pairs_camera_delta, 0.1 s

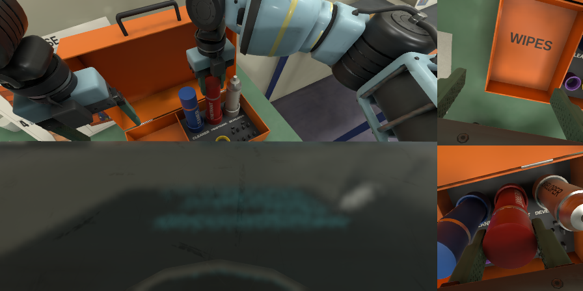R -20 -182 456, -1 39 92, 88 -43 20, 51. L -239 -36 323, 0 40 92, 89 -42 19, 100. Base. Head 0 66. Camera 521, 0 -41 -91

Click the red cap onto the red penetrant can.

R: position x=+0 y=+2 z=+4 grip=-3 | L: position x=+0 y=+0 z=+0 | base forward=+0 left=+0 turn_left=+0.0 | head pan=+0.1 tilt=-0.2
